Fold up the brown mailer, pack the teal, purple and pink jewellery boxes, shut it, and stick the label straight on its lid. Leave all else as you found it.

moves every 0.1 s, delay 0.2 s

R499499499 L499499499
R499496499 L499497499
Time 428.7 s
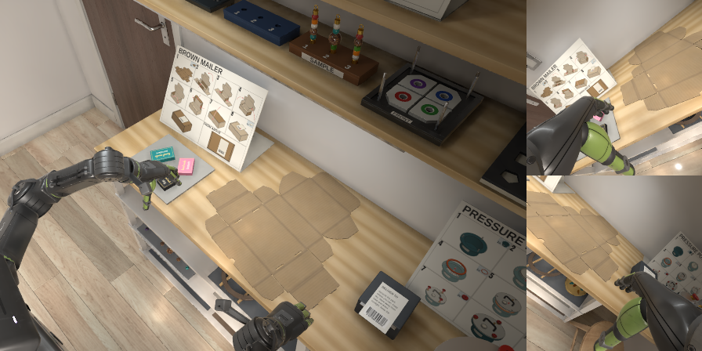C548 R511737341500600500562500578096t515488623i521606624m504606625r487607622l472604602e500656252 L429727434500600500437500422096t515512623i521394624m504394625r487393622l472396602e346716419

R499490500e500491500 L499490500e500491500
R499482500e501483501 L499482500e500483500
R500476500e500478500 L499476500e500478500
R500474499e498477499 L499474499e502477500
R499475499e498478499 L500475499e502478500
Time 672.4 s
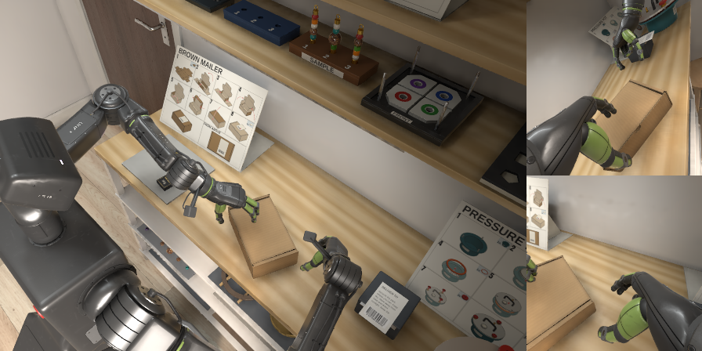C548 R536739392459587527560503580062t516510625i524586626m506588625r490540566l479539559e504722299 L482738424512599501401512498078t515499625i524406625m506406626r490460566l479461560e395678473

R509491510506499486500t500505500i500497500r500501500 L494497524501506501500
R508492510506499486500t499500500i500499500m500499500 L494498523501506502500t500496500i500505500m500505500
R508493511506498486500t500503500i500496500m500496500 L493497523500507502500t500496500i500504500m500505500r500501500
R508492511506498486500t500505499m500496499r500500499 L493497523500507501500i500505500m500505500
R509492511506498486500t500500499i500499500m500499500r500499500 L493497524500506501500t500496500i500504500m500505500
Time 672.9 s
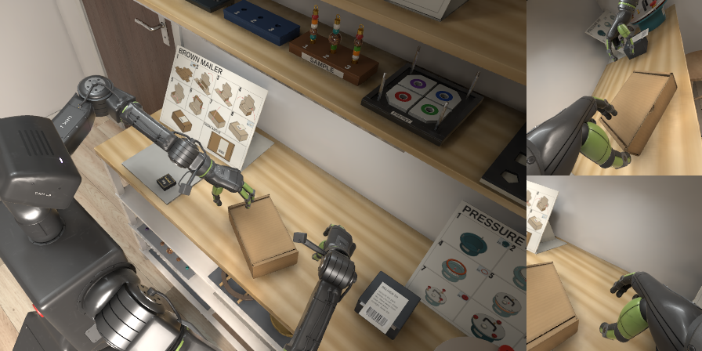C548 R542736398481592535555480581057t515511625i524583626m506583626r490541566l479539559e503724300 L478738437509600500401509511067t515495625i524413625m506412625r490459566l479461559e385674477

R509493510506498486500t500504500i500495500m500495500 L494497524500506501500i500505500m500505500e489493502
R508493510506498486500t500504500 L494497524500507501500t500496500i500504500m500505500
R508493510506498486500i500495500m500495500 L494497523501507501500t500496500i500505500m500505500
R508492510506499486500t500504500i500494500m500495500 L494496523501507501500t500496500i500504500m500504500
R509493510506499486500t500504500i500494500m500495500 L493497523500507501500t500491500i500505500m500505500
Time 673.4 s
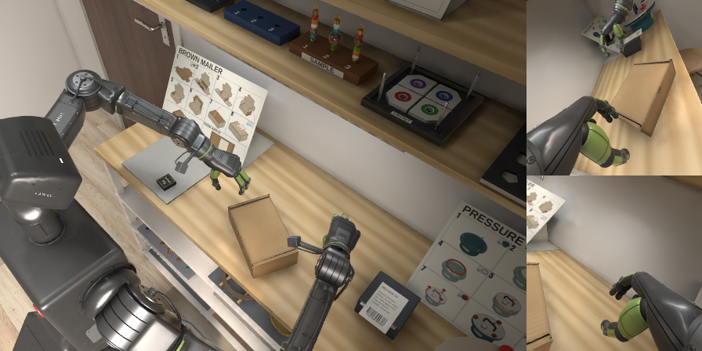C548 R549732404504589545543458580044t515517624i524576626m506576625r490540566l479539559e502727302 L475736450508600500403508523055t515490625i524420625m506420626r490460566l479461559e378672478

R508494511506498486500i500494500m500495500 L493498523500507501500t500496500i500504500m500504500
R507495509505498488500t500504500m500496500 L493498524500506501500t500496500i500505500m500505500
R504496505503499493500t500504500 L494497523500506501500t500496500i500505500m500504500
Rt500502500i500498500 L493497523501507501500i500505500m500506500
Rt500509499i499495499m500495499r500501498l500500499 L493497523501507501500t500495500i500504500
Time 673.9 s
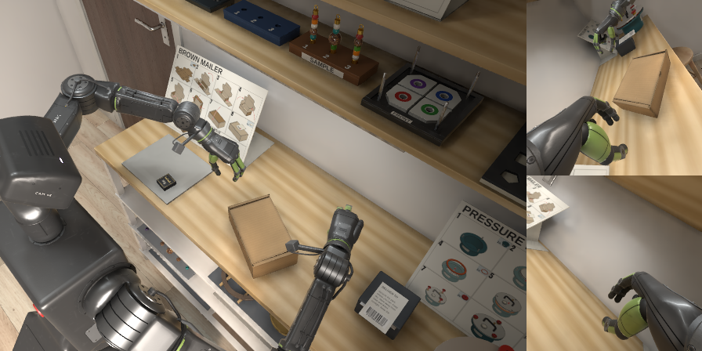C548 R554730409521582553530443576031t515523624i524569626m506569625r490540566l479539559e501730305 L472735463506600499406506534040t515482625i524427625m506427626r490460566l479461559e374677480

Rt500501500i500501500m501500500r500501500l500499500 L494497524500507501500t500495500i500505500m500506500
Ri500502500m500501500 L494497523500507501500t499495500i500504500
Rl500500501e500501501 L494497523501506501500t499495500i500505500m500505500e504502499
L494497523501506501500t500494500i500504500e504501499
L494497523500507501500t500494500i500505500m500505500e508504499
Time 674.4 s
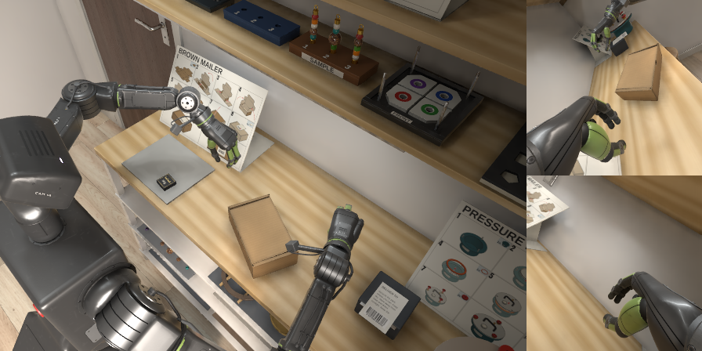C548 R554730409521582553530443576029t515525624i524569625m506569625r490541566l479539559e501730305 L469734476504600499411504546026t515475625i524434625m506435626r490460566l479461559e373681480

L493498523500507501500t500494500i500504500e509505499
L494498523501506501500t500495500i500505500m500506500e509502497
L494498523501506502500t500494500i500504500
L494497523501506502500t500493498i500503499m500504498
L494496524500506501500t500498500i500502500m500502500
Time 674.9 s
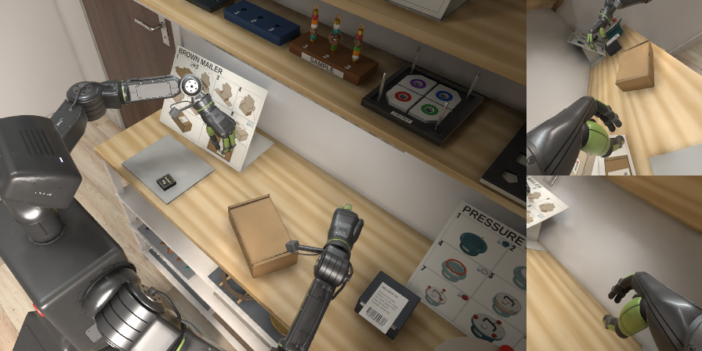C548 R554730409521582553530443576029t515525624i524569625m506569625r490541566l479539560e501731305 L466733490501600500418501557008t515466625i524442625m506443626r490460566l479461559e378683479

L494497520500506501500t500495500i500505500m500505500
L496498511t500497501m500504501
Lt500495500i500505500m500505500
L499499499t500494498i499503499m500503499
Lt502481492i498509496m499509495r500499498l500500498
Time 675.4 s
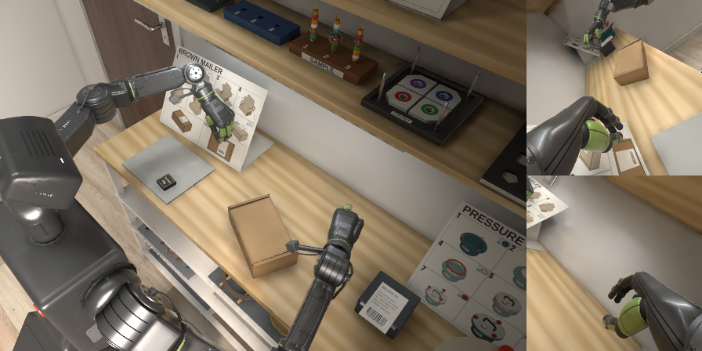C548 R554730409521582553530443576029t515525624i524569625m506569625r490541566l479539560e501730305 L464732497500600500422500563000t515460625i524447626m506448626r490460566l479461559e383683478

Lt504470485i496515493m499514491r500500497 B499500498
Lt504473486r500500497l501500497 B495497488
Lt502483493i498510497m500508496r500500497 B489494472
Lt501493497i501506498m501503499r500500497l501500498 B483491455
Lt500501500i502502500m501499501r500500497l500500498 B478489443
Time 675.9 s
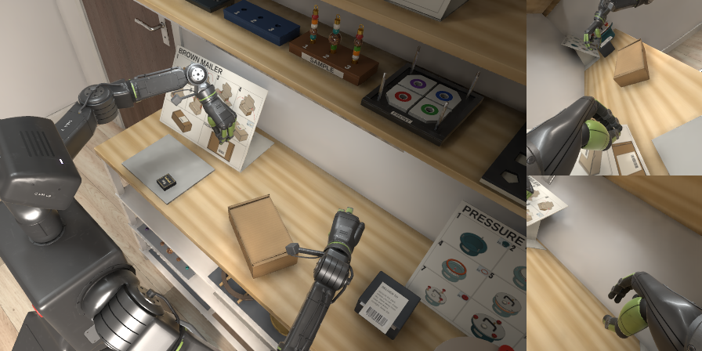C548 R555730401523582552533443575029t515525624i524569625m506569625r490541566l479539560e498730298 L469733493500600500424500565000t515454623i522448625m505451624r490460563l480461556e387683476

Lt500501500i501501500r500500497l500500498 B474487436
Lt500500499 B474487435
Lr499499499l500499499 B476488439
Li499501499r499498500l500499500 B480490448
B485493462
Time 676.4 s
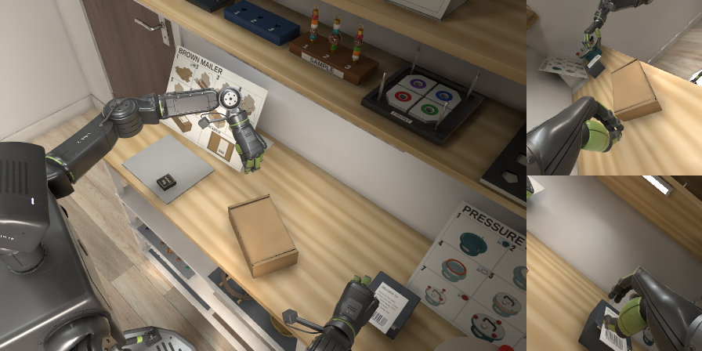C548 R556730348535582546550442565029t515525624i524569625m506569625r490541566l479539560e477730262 L493732456500600500442499581000t515457623i525449626m506450625r490460559l479460554e410683460

Lr500499501l500500501 B492496479
hold
hold
hold
hold
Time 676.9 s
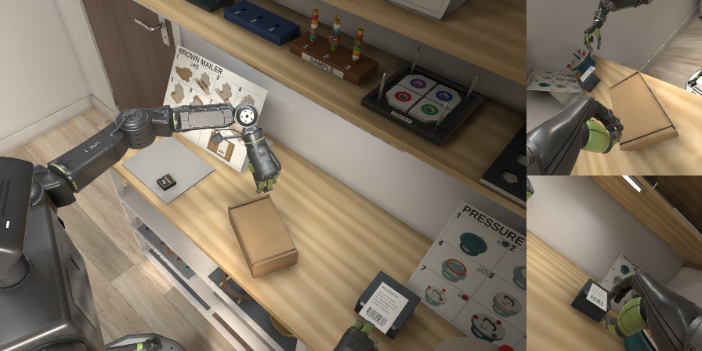C548 R554730332538582543554443561029t515525624i524569625m506569625r490541566l479539560e468730252 L499733445500600500448500585000t515457623i524448625m506450625r490459560l478460554e416683454

Lt499498500i499502500
hold
hold
Li500502499
hold
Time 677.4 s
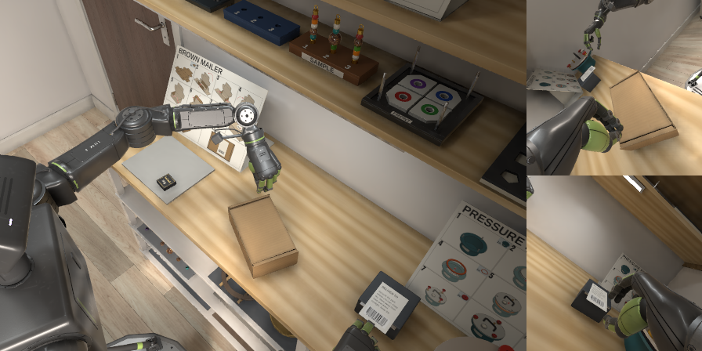C548 R554730332538582543554443561029t515525624i524569625m506569625r490541566l479539560e468730252 L499732445500600500448500585000t515458623i523449626m506450625r490459560l478460555e416683455

hold
R506510507505500495500
R513522515510500491500
R516528519511500490500
R516526519512501490500
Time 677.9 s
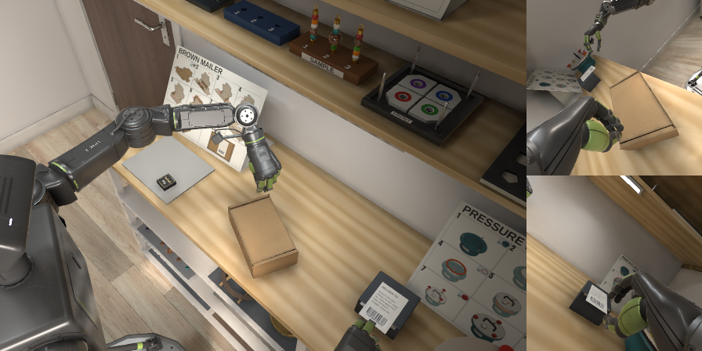C548 R557734336543576549550435557029t515525624i524569625m506569625r490541566l479539560e467734255 L499732445500600500448500585000t515457623i524449625m506450625r490459560l478460555e416683455

R516525518511501490500
R516521517509501491500
R514512516506501494500
R510504514
R510500512
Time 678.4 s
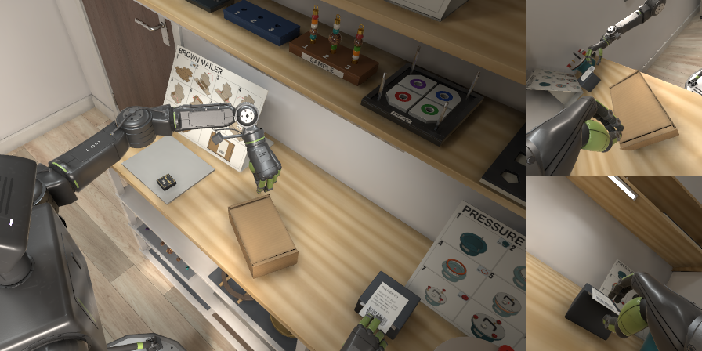C548 R567747346554559560540419543029t515525624i524569625m506569625r490541566l479539560e465745274 L499733445500600500448500585000t515457623i524449625m506450625r490459560l478460555e416683455

R509500511
R505500507
hold
hold
Rt500505500i500495500m500495500
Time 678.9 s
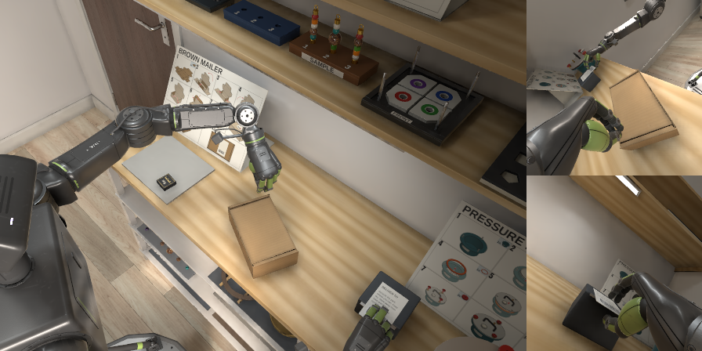C548 R570747350554559560540419543029t515525624i524569625m506569625r490541566l479539560e468745281 L499732445500600500448500585000t515457623i524449625m506450625r490459560l478460555e416683455

hold
Rt500505500i500495500m500495500
Rt500504500i500495500m500495500
Rt500503500i500495500m500495500
Rt500503500i500494500m500495500
Rt500504500i500494500m500495500
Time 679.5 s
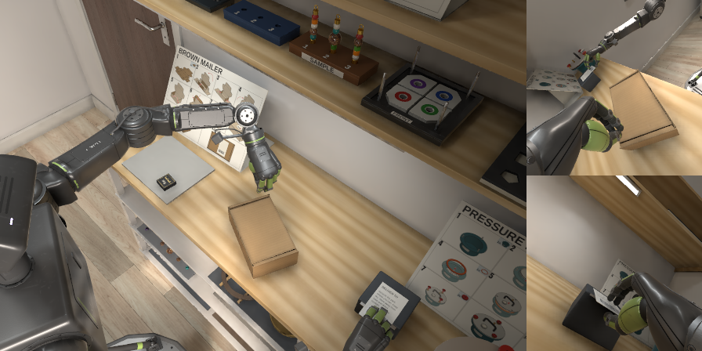C548 R570747350554559560540419543015t515531624i524561626m506561625r490541566l479539560e468745280 L499732445500600500448500585000t515457623i524449625m506450625r490459560l478460555e416683455

Rt500504500i500494500m500495500
Rt499504500i500494500m500495500
Rt499504500i500494500m500495500
Rt500502499i499497499m500499499
Rt501507498i499496498m500497498r500500499l500500499
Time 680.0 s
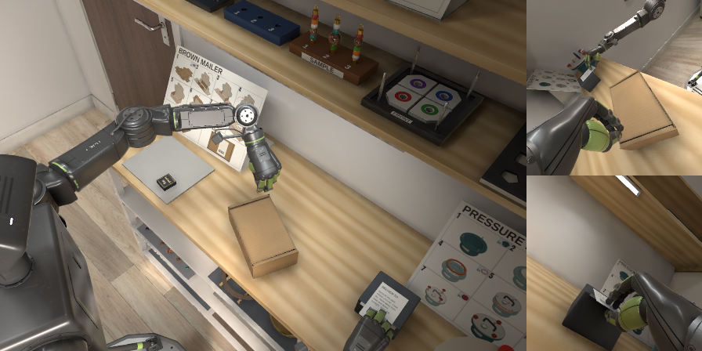C548 R570747350554559560540419543005t515535625i524554626m506555626r490541566l479539560e468745280 L499732445500600500448500585000t515457623i524449625m506450625r490459560l478460555e416683455

Rt501512495i498494496m499495496r500500497l500500497
Rt501513496i498492497m499494497l501500497
Ri498491497m499493497r500500497
Rt502508498i498490497m500492497r499500497l501501498
Ri498490496l500500498
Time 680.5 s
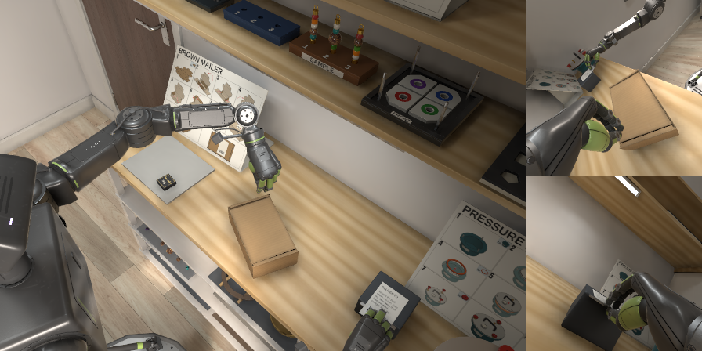C548 R570747350554558560539419543000t515540623i524554626m506554625r491541563l479539557e468745280 L499732445500600500448500585000t515457623i524449625m506450625r490459560l478460555e416683455

Rt501508497r500500497l500500498
Rl500500498
Rr500501497l500501498
hold
R498501499t501509497i497492497r500501498l500501498
R494499495500500499500
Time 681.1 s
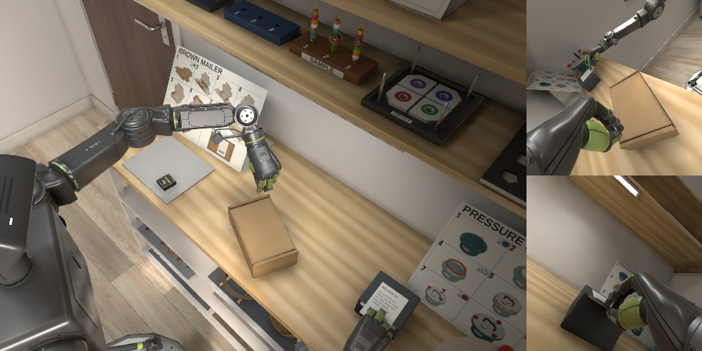C548 R571746350555558560539419543000t516540623i524553626m506553625r490541559l479540553e468745281 L499732445500600500448500585000t515457623i524449625m506450625r490459560l478460555e416683455

R490496490502500497500r500501498
R487492485504499497500
R485489483504500497500t501510497i499490497m499493497r499501499l500501499
R485487484504500496500i499492497
R484486484504500496500
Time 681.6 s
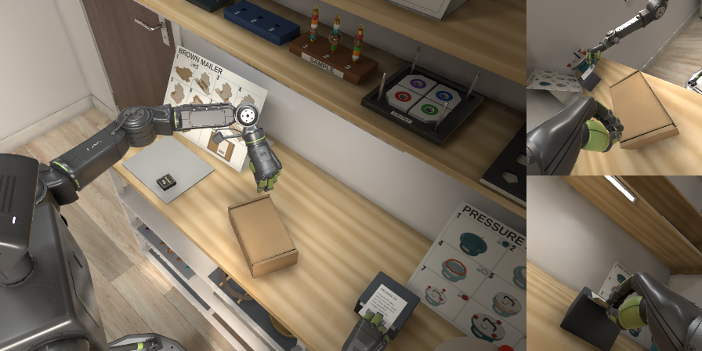C548 R567744346556554563536416540000t515540623i523551625m506552624r490542556l478541551e463748277 L499732445500600500448500585000t515457623i524449625m506450625r490459560l478460555e416683455

R484486483504500496500t501511496
R483485482505500496500
R482485482505499496500
R481486486505500496500
R473489503504504496500e477510496
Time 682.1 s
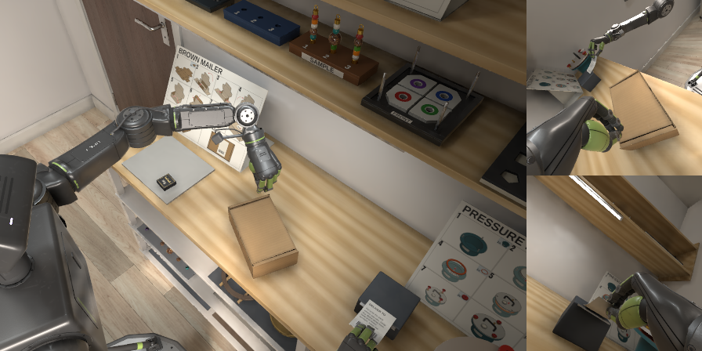C548 R558737337560544566530410533000t515540624i523550625m506551625r490543556l478542551e454752272 L499733445500600500448500585000t515457623i524449625m506450625r490459560l478460555e416683455

R464492523502508497500e471511498
R462493530502509497500e472510499
R465493528503509497500e484502489
R465494528503509497500e502489471
R462494528503509497500e506489477
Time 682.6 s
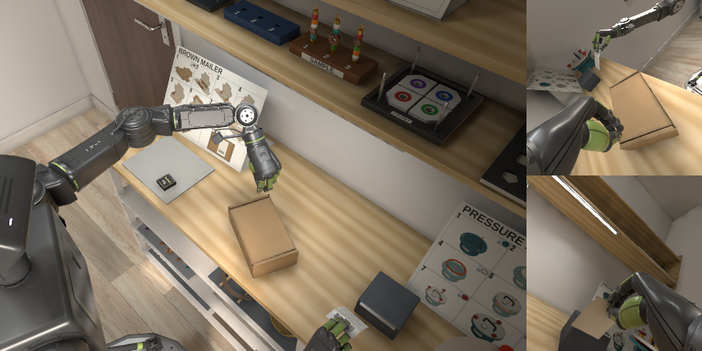C548 R541732345571536560527407524000t515540624i523550625m506551625r490543556l478542551e441756269 L499733445500600500448500585000t515457623i524449625m506450625r490459560l478460555e416683454

R460494529502510497500e496502503
R460494531502510497500
R460493533502510496500
R459493534503510496500
R460493533503510497500e478513541
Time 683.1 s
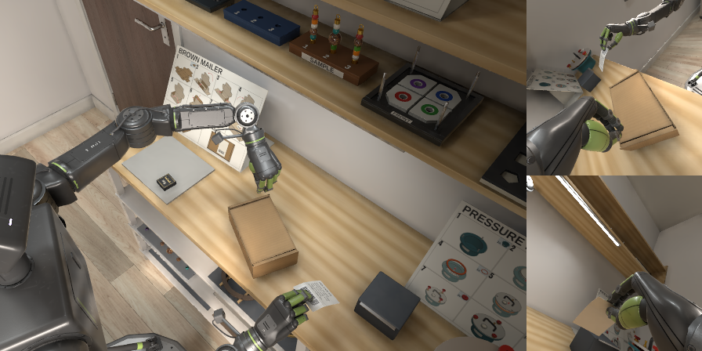C548 R523729359582530549526405516000t515540624i523550625m506551625r490543556l478542551e437758272 L499732445500600500448500585000t515457623i524449625m506450625r490459560l478460555e416683454

R462494533502510497500e494507534
R466496536503507498500e510502530
R473500541504503500500e514499532
R478503544504500501500e505499538
R479504545504499501500e496499542
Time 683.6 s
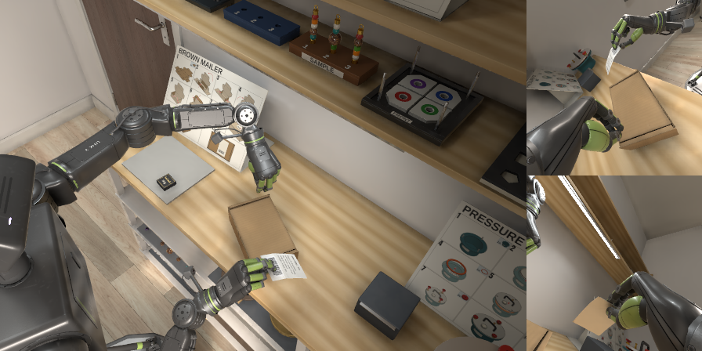C548 R502727381590524536523403507000t515540624i523550625m506551625r490543556l478542551e434761291 L499732445500600500448500585000t515457623i524449625m506450625r490459560l478460555e416683454

R479504545504500502500e499496541
R479503545504500502500e512491540
R483502535503499501500e517490531
R492501517e510494515
Re503498504
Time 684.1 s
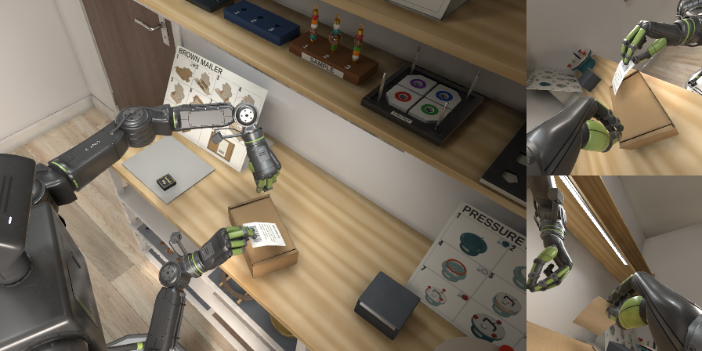C548 R491730405590523537525403500000t515540624i523550625m506551625r490543556l478542551e437758312 L498733446500600500448500585000t515457623i524449625m506450625r490459560l478460555e416683454

hold
R499499498
hold
hold
R501500498
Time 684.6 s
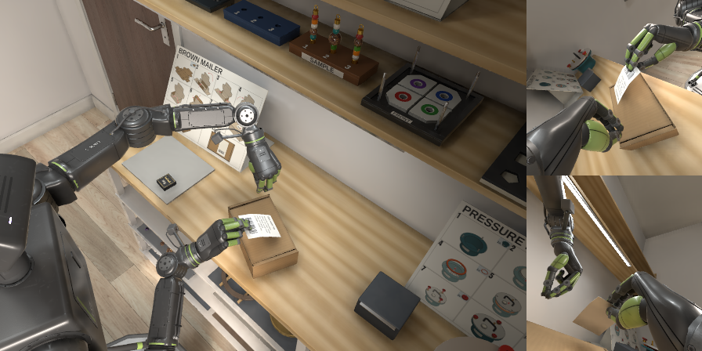C548 R490730406589524538526403500000t515540624i523550625m506551625r490543556l478542551e437758312 L499732445500600500448500585000t515457623i524449625m506450625r490459560l478460555e416683454

R501500497
hold
hold
hold
R495506510e508495510
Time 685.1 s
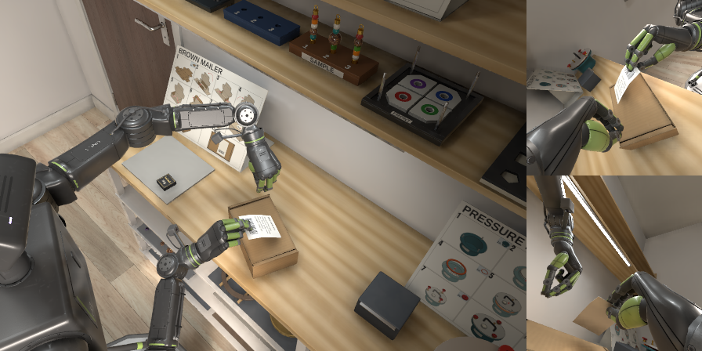C548 R491730406589524538526403500000t515540624i523550625m506551625r490543556l478542551e438758312 L499733445500600500448500585000t515457623i524449625m506450625r490459560l478460555e416683454

R492515520e515491518
R498519518e517490517
R505520510e516491510
R503519503e514493505
R499516499e511495502
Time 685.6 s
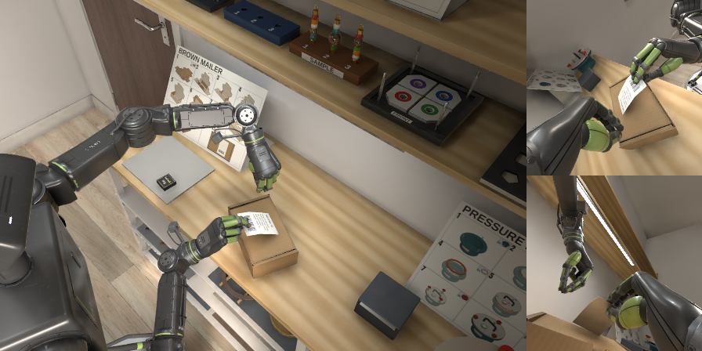C548 R490738413590524538526403499000t515540624i523550625m506551625r490543556l478542551e444754318 L499733446500600500448500585000t515457623i524449625m506450625r490459560l478460555e416683454

R498509498e506498501
hold
hold
hold
Rt500511496i499494498
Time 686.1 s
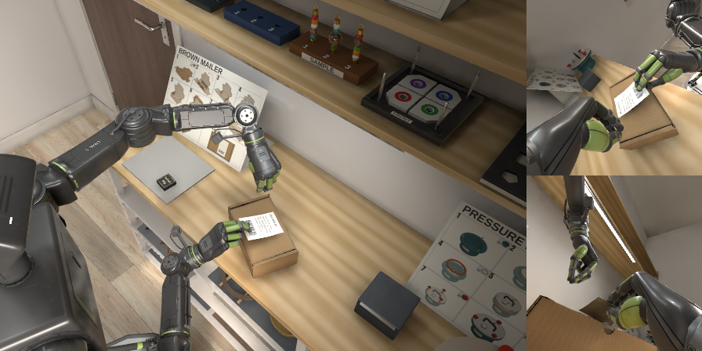C548 R490743413589524538526403500000t515540624i523550625m506551625r490543556l478542551e447753318 L499733446500600500448500585000t515457623i524449625m506450625r490459560l478460555e416683454

hold
hold
R500498498
hold
hold
R499499499
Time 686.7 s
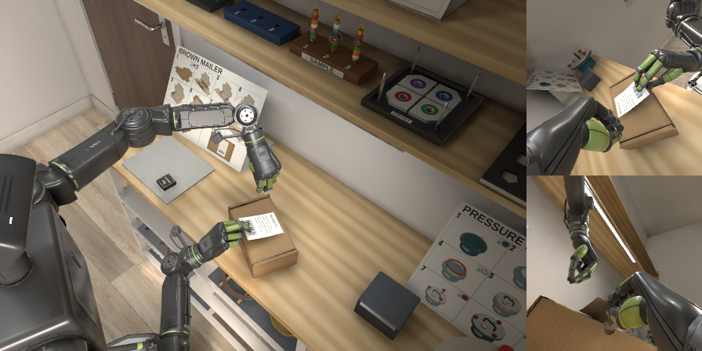C548 R490743413589524538526403500000t515540624i524550625m506551625r490543556l478542551e447753318 L499733446500600500448500585000t515457623i524449625m506450625r490459560l478460555e416683454

hold
R500499500500501500500 L504502490500501500500
R501499501500502500500e502496506 L513507475500503500500
R502499501500502500500e505495507 L519511464500504500500
R502500501500502500500e505495508 L521512461500504500500
R501500501500502500500e503496507 L517515466500503499500
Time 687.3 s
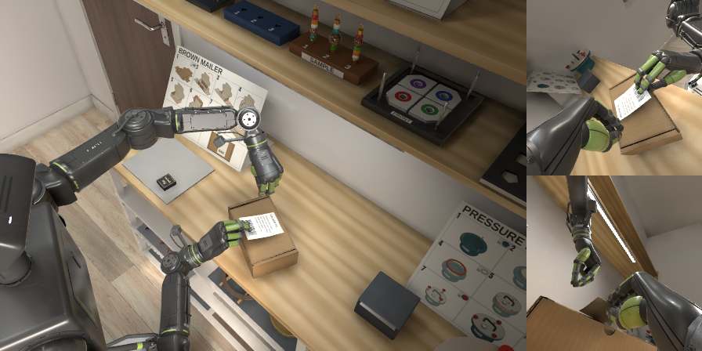C548 R490743414590524536526403499000t515540624i524550625m506551625r490543556l478542551e448752320 L504736437500600500451500587000t515457623i524449625m506450625r490459560l478460555e422685450

L512520473500502499500
L507521482
L503518491
L498507497
L493497498t501486494i498506497m499506497
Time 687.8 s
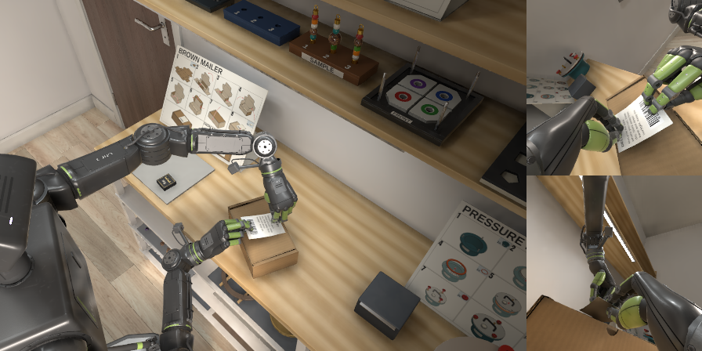C548 R491743414591524534526403499000t515539624i524550625m506551625r490543556l478542551e449751322 L510745425500600499454501589000t515458623i524450625m506450624r490459560l478460555e428690443

R500498499499500503500e503499500 L488495496t503474487i496512494m499512493
R501498499498500507500e507497500 L483497493t504468483i495516492m499515491r500499498l500499498
R501497499496500510500e510495500 L483503493t504471484r500499497
R502497499495500512500e511494501 L490509496t504472485l500499498
R502498499496500510500 L497512498i495515493r500499498l500499498
